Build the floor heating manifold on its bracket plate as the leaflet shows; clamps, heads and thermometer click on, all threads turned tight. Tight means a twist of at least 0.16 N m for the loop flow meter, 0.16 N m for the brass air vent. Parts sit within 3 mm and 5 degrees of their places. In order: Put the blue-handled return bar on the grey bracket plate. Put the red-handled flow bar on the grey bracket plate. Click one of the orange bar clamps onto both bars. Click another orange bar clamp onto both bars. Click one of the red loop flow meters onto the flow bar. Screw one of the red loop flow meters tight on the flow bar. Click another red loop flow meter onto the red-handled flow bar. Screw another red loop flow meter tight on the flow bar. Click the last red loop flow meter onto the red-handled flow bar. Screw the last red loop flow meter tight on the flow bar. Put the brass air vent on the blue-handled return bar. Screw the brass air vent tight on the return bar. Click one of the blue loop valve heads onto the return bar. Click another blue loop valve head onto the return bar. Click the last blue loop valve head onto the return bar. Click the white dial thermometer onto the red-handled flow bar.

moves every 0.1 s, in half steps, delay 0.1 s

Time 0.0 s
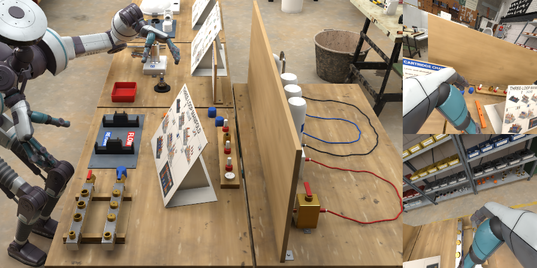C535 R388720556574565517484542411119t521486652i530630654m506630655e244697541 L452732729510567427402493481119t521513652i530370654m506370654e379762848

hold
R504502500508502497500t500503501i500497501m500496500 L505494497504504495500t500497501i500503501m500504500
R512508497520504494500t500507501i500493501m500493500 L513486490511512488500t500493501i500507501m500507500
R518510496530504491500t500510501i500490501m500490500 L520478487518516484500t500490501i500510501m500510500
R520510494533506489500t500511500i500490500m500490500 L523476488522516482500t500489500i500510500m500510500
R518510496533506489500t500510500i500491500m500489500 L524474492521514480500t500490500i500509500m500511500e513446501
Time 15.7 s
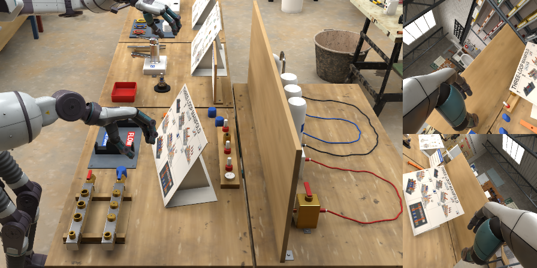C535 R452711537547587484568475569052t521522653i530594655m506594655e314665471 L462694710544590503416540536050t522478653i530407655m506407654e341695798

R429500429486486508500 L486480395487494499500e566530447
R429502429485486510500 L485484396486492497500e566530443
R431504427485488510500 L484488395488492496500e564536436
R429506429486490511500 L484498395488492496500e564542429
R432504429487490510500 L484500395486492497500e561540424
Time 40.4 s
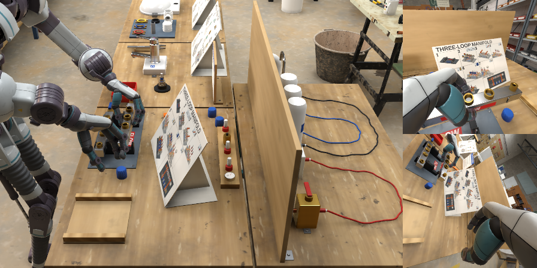C535 R433714527538588471555504583052t521522653i530594655m506594655e294636502 L424761648501588452400500497029t521465653i529415654m506414654e360756776

hold
hold
hold
hold
L497496518
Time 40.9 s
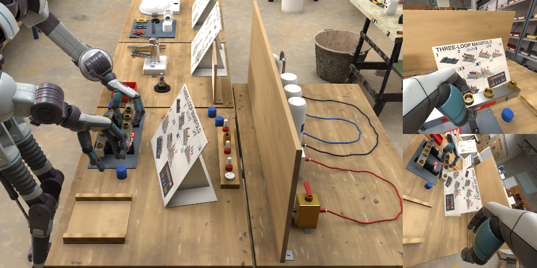C535 R434714527538588471555504583052t521522653i530594655m506594655e294636502 L425761648501588452400500497029t522465653i529415654m505415654e360756776

L497498540
L494502555
L493506561
L489514566e461472569
L489522568t505462484e456466572
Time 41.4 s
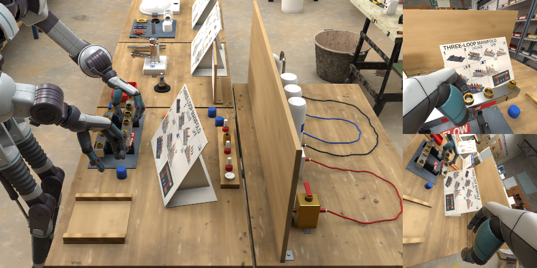C535 R434714527538588471555504583052t521522653i530594655m506594655e294636502 L424762658502588452400500497029t522465653i529415654m505415654e354753785

L489528559e455472561
L490530541e462482540
L490530522e472492522
L496526512e481496512
L498514504e492498505
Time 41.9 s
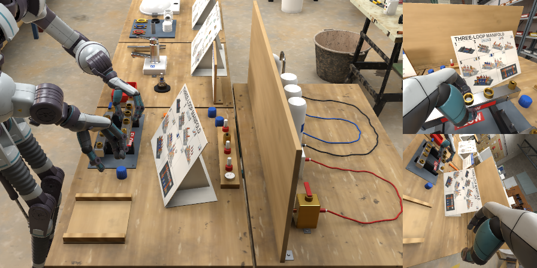C535 R434714527538588471555503583052t521522653i530594655m506594655e294636502 L421771671501587452400500497029t522465653i529415654m505415654e343747799

L499502503e497498502
Le501498502
hold
hold
L498498501
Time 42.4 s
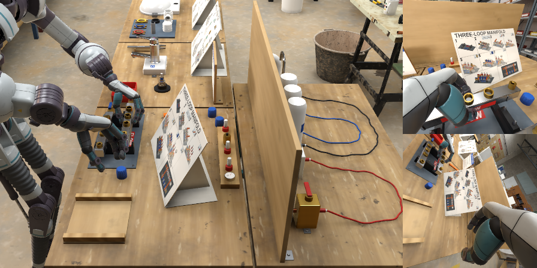C535 R434715527538588471555504583052t521522653i530594655m506594655e294636502 L421774671501588452400500497029t522465653i529415654m505415654e342747799

L499506503502502499500
L499512503t504462485
L501514502501502497500
L501516502
L499518503
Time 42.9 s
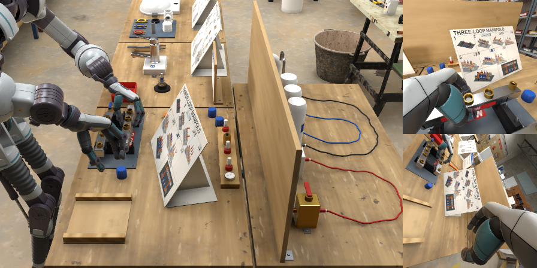C535 R434714527538588471555504583052t521522653i530594655m506594655e294636502 L421777671502588452400501499029t521465653i529415654m505415654e341747799

L498518501e497500502
L498516501e497500502
L499514503e496500500
L499512503e496500500
L499512503e497500499
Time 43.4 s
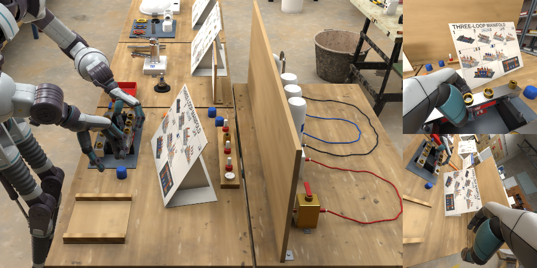C535 R434714527538588471555504583052t521522653i530594655m506594655e294636502 L421783671502588452400501499029t521465653i529415654m505415654e339748799

L498510501
hold
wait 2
L498494501
hold
hold
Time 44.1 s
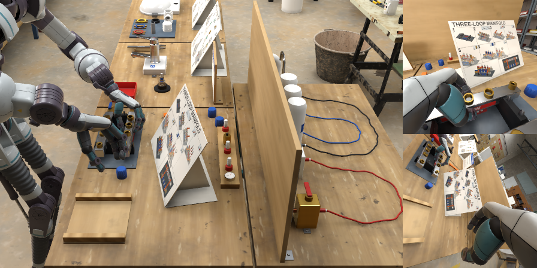C535 R434715527538588471555504583052t521522653i530594655m506594655e294636502 L421785671502588452400501499029t521465653i529415654m505415654e338748799

hold
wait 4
L500502500t503473491i501519495m500509497
L500504500500502500500t501492498i500506499m500503499
Lt500501500i500499500m500499500
L500504500500502500500
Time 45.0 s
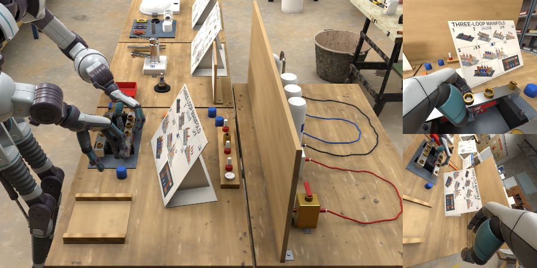C535 R433714527538588471555504583052t521522653i530594655m506594655e294636502 L421785671502588452400502500031t522466653i529414655m505414654e338748799

Li500499500m500499500
Lt499500500m500499500
L498500501500498500500t500503500i499497500m500497500
L498496501t500509500i500493500m500493500
L500482500t500512500i500491500m501492500
